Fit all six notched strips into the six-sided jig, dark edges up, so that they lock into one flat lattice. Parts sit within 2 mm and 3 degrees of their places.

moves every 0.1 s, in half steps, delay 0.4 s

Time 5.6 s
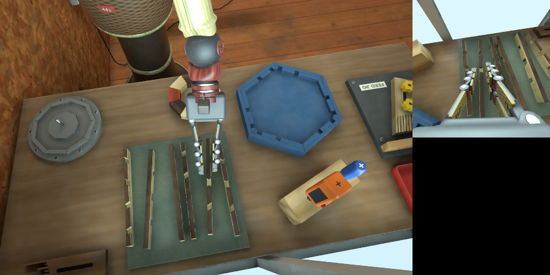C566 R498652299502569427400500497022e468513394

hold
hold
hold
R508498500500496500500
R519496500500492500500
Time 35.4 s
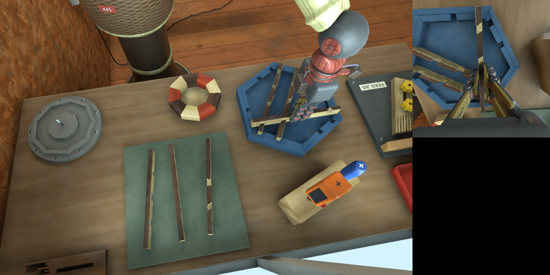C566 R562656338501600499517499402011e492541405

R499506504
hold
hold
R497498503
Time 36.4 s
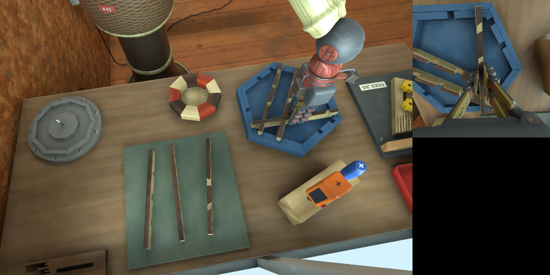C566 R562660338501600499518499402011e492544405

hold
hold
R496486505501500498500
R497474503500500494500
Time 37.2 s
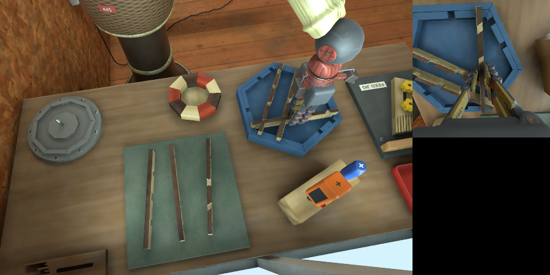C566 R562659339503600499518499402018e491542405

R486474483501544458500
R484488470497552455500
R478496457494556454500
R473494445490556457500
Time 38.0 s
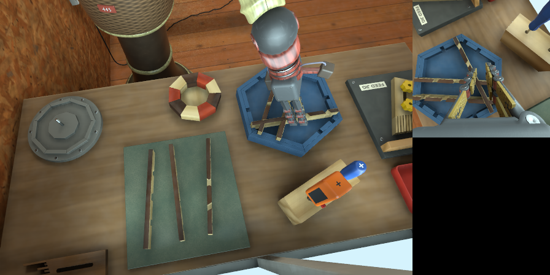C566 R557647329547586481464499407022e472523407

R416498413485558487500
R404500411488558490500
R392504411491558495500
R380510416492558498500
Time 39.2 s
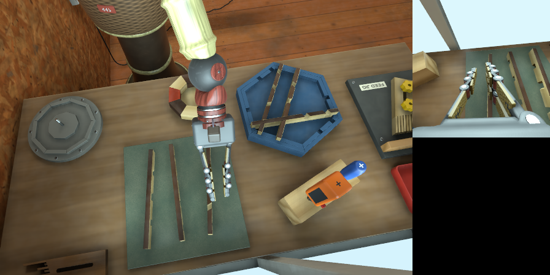C566 R500653281504568427400501495022e459534400

hold
R497496501
R497498501
R497506503
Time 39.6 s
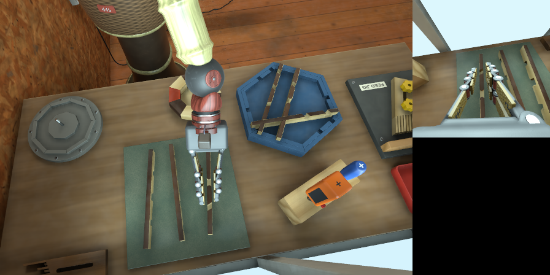C566 R499654281502569428400500497022e460533398

R499516504
R499526504
R499530504
R497526503
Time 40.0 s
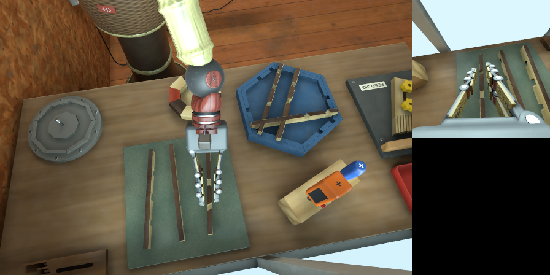C566 R499654281502569428400500497022e460534398

R496524505
R497512501
R499508504
Re514506481
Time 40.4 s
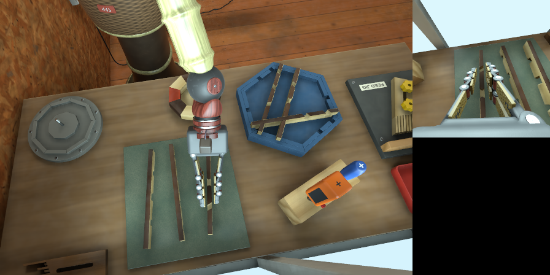C566 R499662281502569428400500497022e460540397

hold
hold
R497496503500500500478
hold
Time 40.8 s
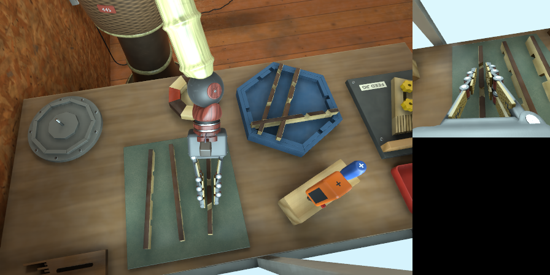C566 R500664281502569428400500497022e460542397

R497496503
hold
hold
hold
hold
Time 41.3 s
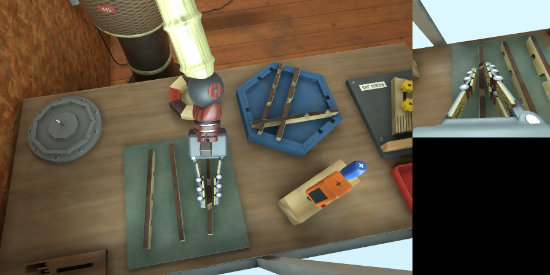C566 R499664281502569428400500497022e461542397

hold
hold
hold
hold
hold
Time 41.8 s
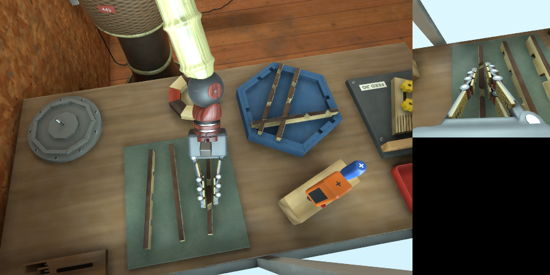C566 R499664281502569428400500497014e461542397

hold
hold
R497484503
R499468504502500501500
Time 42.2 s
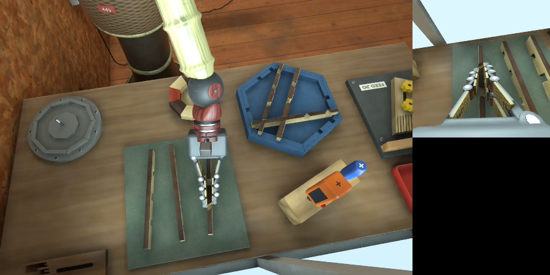C566 R499664281502569428400500497011e461542397

R503442505504498501500
R510422509506494500500
R527408521506484500500
R548406534508472500500
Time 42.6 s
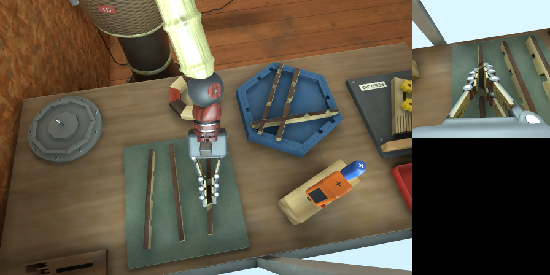C566 R499663281502569428400500497011e460540397

R574424553508456502500
R594444567508444502500
R603470580506436502500
R607482586504434501500
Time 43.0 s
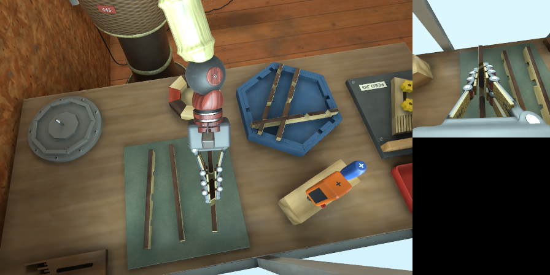C566 R505645284510572431401500486011e460522399

R602494595504432499500
R598496600503432499500
R595504605501432498500
R592510608499432496500
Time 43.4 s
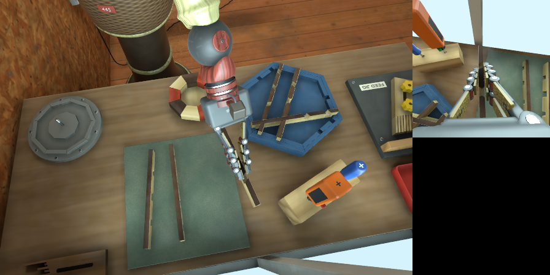C566 R526637299535575444416499446011e460514405

R584518612500432494500
R579528615499432491500
R571536615499434491500
R564540610500436492500
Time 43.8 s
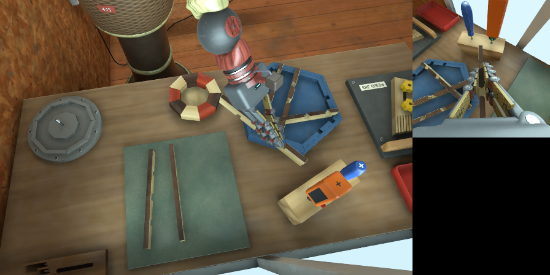C566 R547638320557575467450500413011e461518410

R549538597502444492500
R534534578502456492500
R520522550500472494500
R509512530499486496500
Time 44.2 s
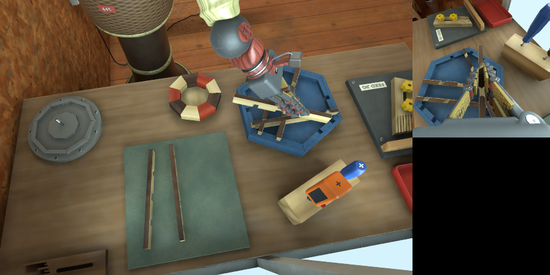C566 R562645342570571496494500400011e465528410

R502500513501494498500
hold
hold
hold
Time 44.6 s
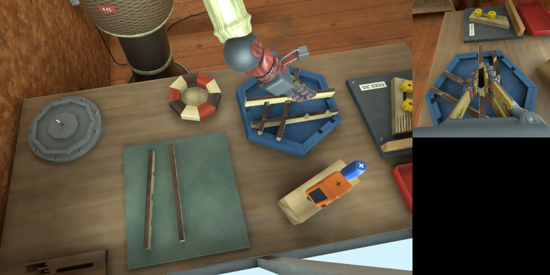C566 R568651353572569512516501401011e468535408

R499496502
R504498501498500499500
R506500500
R504502501498500499500
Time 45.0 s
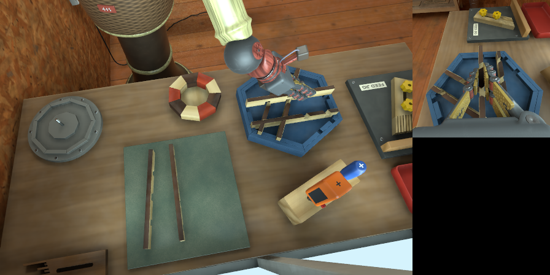C566 R568651354572568514518501402011e469535408

R499504502
R497506503
R497508503
R497508501
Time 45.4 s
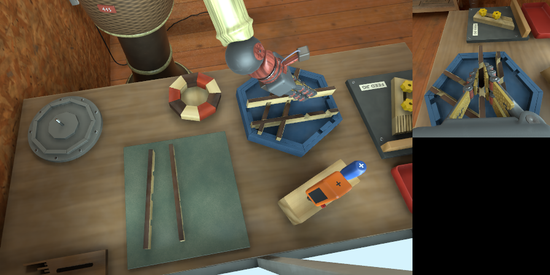C566 R569652353572568513518500402011e469536408

R497508501
R497506503
R496506505
R499506504
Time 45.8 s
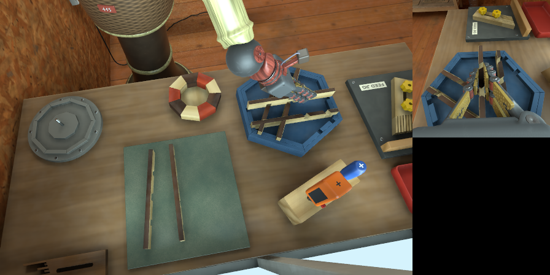C566 R569655353572568513518500402011e470538407

R499508504
R497508503
R497506501
R497506501
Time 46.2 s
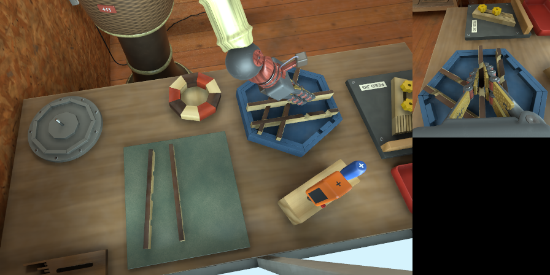C566 R569657353572568513518500402011e470540407

R499506504
hold
R499500504
hold
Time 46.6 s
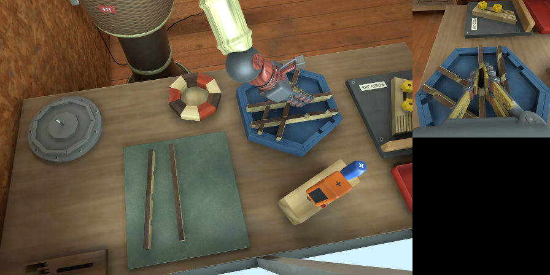C566 R569659353572568513518500402011e470542407

hold
R499496502
hold
hold
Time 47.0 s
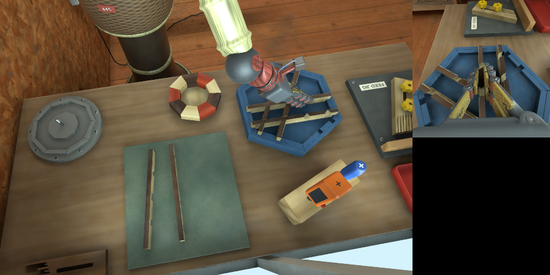C566 R569660353572568513518500402011e470543407

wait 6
R497496503500500500510
R497496503500500500507
hold
hold
hold
hold
R499490502
R499484504499500504500
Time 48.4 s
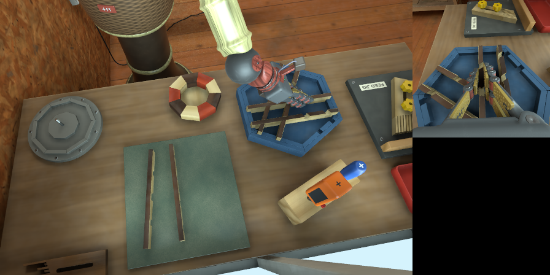C566 R569660353572568513518500402014e470542407

R497468503498500508500
R496450501497502510500
R487440488496508511504
R475446473497514516500
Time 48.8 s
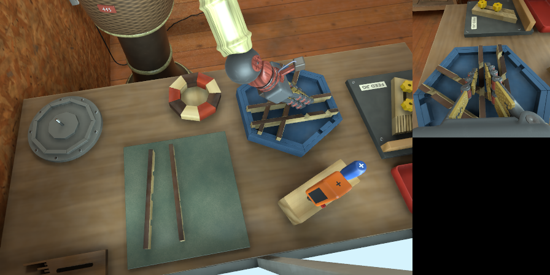C566 R569659353572568513517500402018e470541407

R459464451498524518500
R442482430500536521500
R428494415502542520500
R420494408503546518500
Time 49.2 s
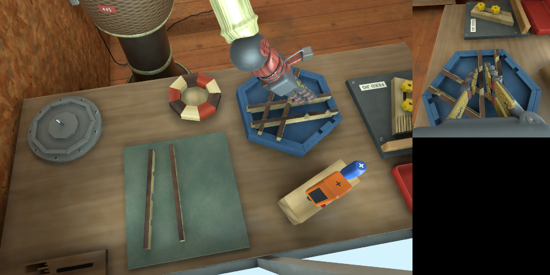C566 R567650351567574509514499401018e470529409

R412496407502550515500
R408496406502550513500
R403498409501550509500
R401498408501550504500
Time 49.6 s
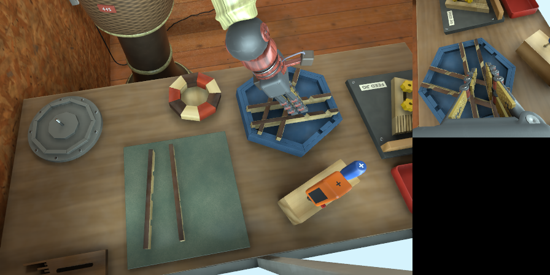C566 R553647333555583492484501401022e468521405

R398498411498552499500
R397496413497552497500e470508468
R394498416494550494500e467514471
R392498416488550492500e468518475
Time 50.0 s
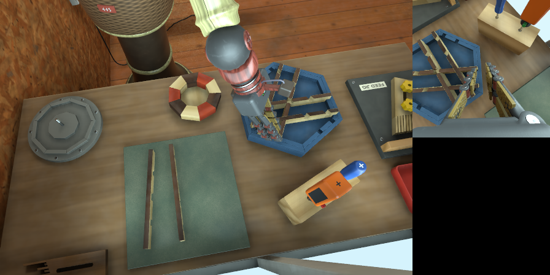C566 R536647316545587477454500411022e463517398

R387504418486550491500
R386508422484550491500
R386514429482550492500
R390518436481548494500
